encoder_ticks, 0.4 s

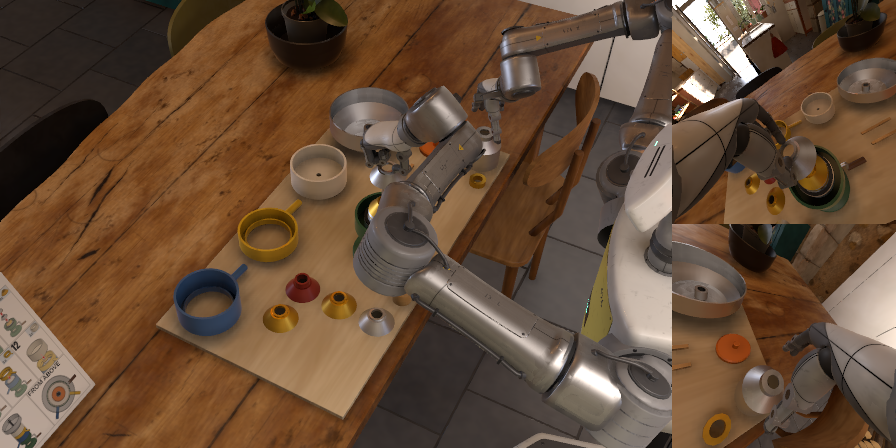R joints 68 122 -90 116 -117 59 -91, 375 -645 129, 0 0 -100, 42 -91 0, 104, tips 9 -11 133, 25 111 135, 7 113 135, -11 44 72. L joints 110 11 -79 95 68 -78 99, 539 -286 269, -2 -8 -100, -97 25 0, 12, tips 16 -31 122, 18 -70 124, 7 -48 68, -11 -47 61. Torso joints 643. Base. Camera 314 924 1396, 18 -67 -72, -97 -25 -1
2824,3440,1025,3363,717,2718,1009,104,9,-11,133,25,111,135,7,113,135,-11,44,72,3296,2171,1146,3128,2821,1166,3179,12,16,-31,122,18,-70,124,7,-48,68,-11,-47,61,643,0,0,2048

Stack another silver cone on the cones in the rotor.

2824,3440,1025,3363,717,2718,1008,104,9,-10,133,25,113,134,6,113,135,-11,44,72,3259,2164,1122,3143,2779,1184,3199,0,17,-41,119,20,-60,120,7,-48,69,-11,-47,61,643,0,0,2048
